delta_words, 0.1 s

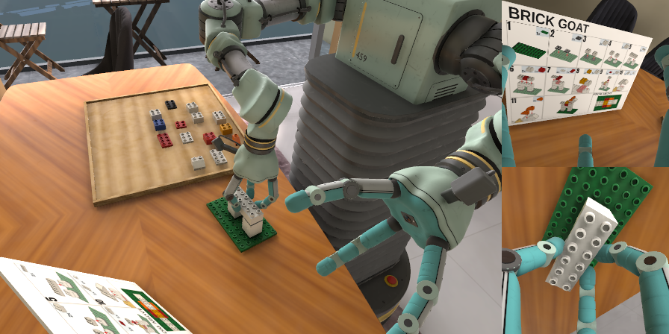R 21 532 509, -7 100 -2, 85 7 53, 29, tips 0 -32 147, 16 10 144, -13 10 144. L 100 296 194, -83 39 -41, -54 -76 36, 142, tips 0 82 147, 71 -41 147, -71 -41 147. Base. Camera 1345, 3 65 76, 100 -4 0

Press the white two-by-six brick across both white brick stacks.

R right 2 down 1 away 1 close 15t500518493i501491499m500487497 L right 0 B500500500
